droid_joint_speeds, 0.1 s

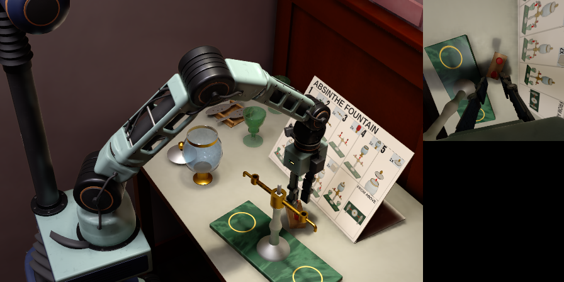R joints 28 35 29 100 -22 51 -94, 526 -51 92, -1 0 -100, 97 26 -1, 35. Torso joints 282. Base. Camera -152 -1002 1222, 32 71 -63, 91 -41 0

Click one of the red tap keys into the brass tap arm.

[-0.02, 0.05, -0.03, 0.03, -0.04, -0.08, 0.03, 0.74, 0.000, 0.000, 0.000, 0.00]
